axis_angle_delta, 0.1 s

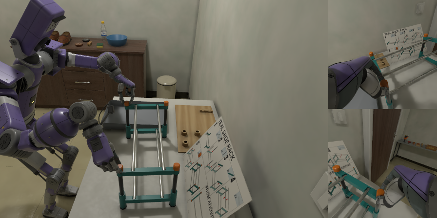R 648 -443 236, 37 16 -92, 36 -93 -2, 10, tips 16 29 124, 16 63 126, 7 44 63, -10 42 56. L 572 -25 234, 5 -38 -92, -99 -10 -1, 10, tips 16 -28 125, 16 -62 126, 7 -45 63, -10 -43 56. Base. Camera 834 -947 830, -7 83 -56, 99 11 4

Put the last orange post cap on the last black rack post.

right position: 0.0 0.0 -0.1; gripper: 0.0; thumb: 0.0 0.5 -0.1; index: 0.0 -0.6 -0.1; middle: 0.0 0.0 0.0; ring: 0.0 0.0 0.0
left position: 0.0 0.0 0.0; rotation: -0.52 -0.17 0.84 0.1; gripper: 0.0; thumb: 0.1 -0.6 -0.1; index: 0.1 0.5 -0.1; ring: 0.0 0.0 0.0
base: 0.0 0.0 0.0
